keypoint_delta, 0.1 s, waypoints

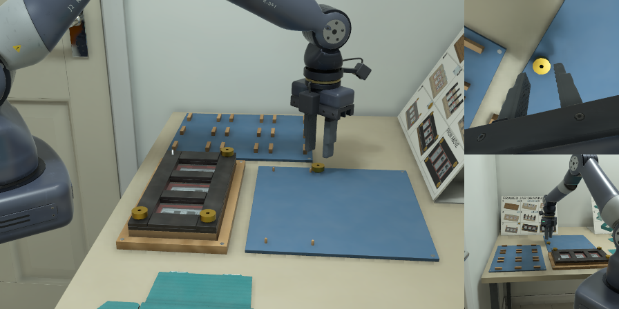R 155 430 1017, -1 100 0, 66 1 -75, 33. Base. Camera 480, -1 40 92, 100 2 0

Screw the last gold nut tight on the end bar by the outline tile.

R499516501501500499502499499 B501500500
